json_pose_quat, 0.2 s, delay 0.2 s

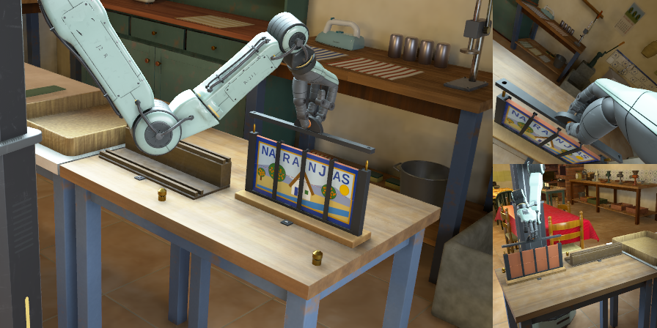R 568 -352 258, 7 -2 -100, 97 -22 7, 9, tips 20 40 148, 31 68 150, 8 68 149, -14 52 67. Base. Camera -867 -949 718, 83 44 -35, 49 -87 7
{"arm": {"position": [0.568, -0.352, 0.258], "rotation": [0.029, 0.781, 0.624, 0.023], "gripper": 0.009, "thumb": [0.020, 0.040, 0.148], "index": [0.031, 0.068, 0.150], "middle": [0.008, 0.068, 0.149], "ring": [-0.014, 0.052, 0.067]}, "base": [0.000, 0.000, 0.000]}

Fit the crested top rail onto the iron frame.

{"arm": {"position": [0.567, -0.353, 0.248], "rotation": [0.026, 0.783, 0.621, 0.022], "gripper": 0.000, "thumb": [0.023, 0.063, 0.140], "index": [0.029, 0.055, 0.145], "middle": [0.007, 0.058, 0.144], "ring": [-0.014, 0.052, 0.068]}}
